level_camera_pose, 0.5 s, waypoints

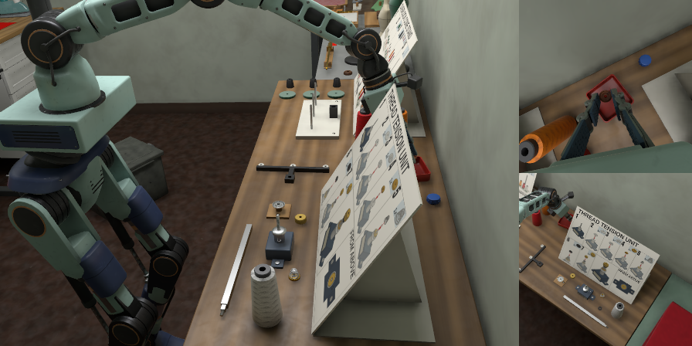R 301 598 1036, 38 91 -15, -36 0 -93, 27. Base. Camera 654, -4 52 86, 100 8 0
R575650509538591485464500407027 B500500500

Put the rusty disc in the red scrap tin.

R574651508538591485464500407017
